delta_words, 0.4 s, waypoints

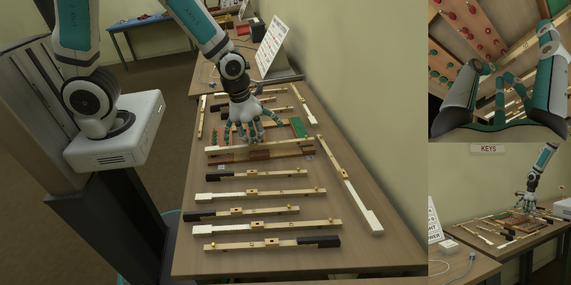R 50 452 579, 18 98 0, -3 0 -100, 16, tips 0 -17 146, 91 -29 144, 9 12 146, -8 13 146, -91 -30 144. Base. Camera 537, -11 61 78, 98 17 0

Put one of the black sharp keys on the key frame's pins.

R left 48 up 12 near 153 tipleft 7 open 10t500496501i521493486m503504501r497505501l479493485 B500500500
